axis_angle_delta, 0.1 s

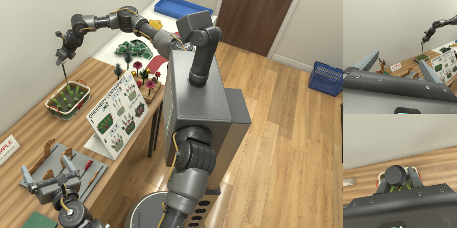R 661 -561 282, 46 -21 -86, -42 -91 0, 45. L 513 245 513, 57 -82 -7, -79 -53 -30, 110. Base. Camera 262 736 1295, -13 -68 -72, -99 5 14

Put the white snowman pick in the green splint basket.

right position: 3.5 2.4 -1.8; rotation: 0.40 0.90 -0.18 2.7; gripper: 4.0
left position: 0.0 0.0 0.0; rotation: -0.65 -0.13 -0.75 0.1
base: 0.0 0.0 0.0
